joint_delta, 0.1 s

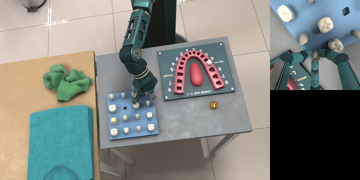R joints 12 6 82 33 -64 122, 462 -27 50, 0 0 -100, -80 -60 0, 18, tips 0 -18 153, 15 9 153, -15 9 153. Torso joints 824. Base. Camera 868 64 1110, -36 -13 -92, -3 99 -12

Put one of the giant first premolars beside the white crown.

R500500501500499500484t500504497i493496496m507496496 B500500500
